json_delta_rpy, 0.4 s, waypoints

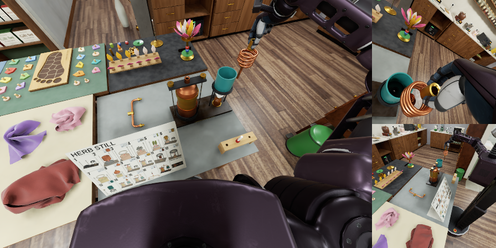R 573 -286 456, -1 0 -100, 98 -18 -1, 18, tips 13 23 105, 20 53 105, 5 54 105, -8 36 47, -18 35 43. Base. Camera 116 -8 716, 47 -3 -88, -7 -100 0

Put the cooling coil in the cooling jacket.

{"arm": {"position": {"x": 62.7, "y": 26.0, "z": -7.3}, "rotation": {"roll": 0.0, "pitch": -0.4, "yaw": 6.2}, "grip": 0.04, "thumb": {"thumb_x": 2.0, "thumb_y": 20.2, "thumb_z": -6.9}, "index": {"index_x": -2.1, "index_y": -10.6, "index_z": -3.1}, "middle": {"middle_x": -0.2, "middle_y": -10.7, "middle_z": -4.3}, "ring": {"ring_x": -0.1, "ring_y": 0.1, "ring_z": -0.3}, "little": {"little_x": 0.6, "little_y": -0.8, "little_z": 0.7}}, "base": {"forward": -0.1, "left": 0.0, "turn_left": 0.0}}
